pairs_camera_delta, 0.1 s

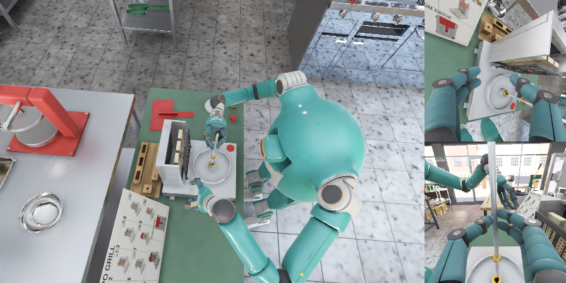R 11 17 1000, -6 87 -49, -99 -9 -5, 3, tips 0 -11 145, 12 10 146, -12 9 146. L -75 199 932, -47 -6 88, -4 -100 -9, 51, tips 0 34 146, 12 -33 147, -12 -33 147. Base. Camera 1174, 5 -48 -88

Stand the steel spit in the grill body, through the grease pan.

R: position x=-2 y=+0 z=+11 rotation rx=-0.9 ry=+1.0 rz=-0.6 grip=-3 thumb thumb_x=+0 thumb_y=+18 thumb_z=-9 index index_x=+0 index_y=-15 index_z=-7 middle middle_x=+0 middle_y=-15 middle_z=-7 | L: position x=+0 y=+0 z=+0 grip=-1 thumb thumb_x=+0 thumb_y=+0 thumb_z=+0 index index_x=+0 index_y=-1 index_z=+0 middle middle_x=+0 middle_y=+0 middle_z=+0 | base forward=+0 left=+0 turn_left=+0.0
